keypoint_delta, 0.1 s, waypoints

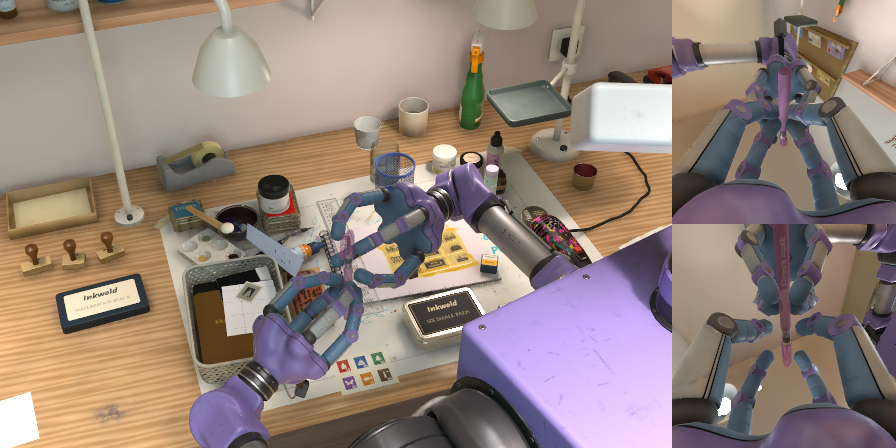R 12 927 1008, -71 -12 -69, 52 -75 -40, 50, tips 0 -34 179, 35 0 179, 0 35 179, -34 0 179. L -3 981 987, 65 -29 70, -35 71 62, 12, tips 0 19 178, 19 -1 178, 6 -12 175, -12 5 174. Camera 1946, -1 65 76, 100 1 0

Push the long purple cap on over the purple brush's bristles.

R500499500503499498497505501t500502500i495500500m500497500r503500500 L501500499503491493495507508t498493496i488506494m496508495r509494495
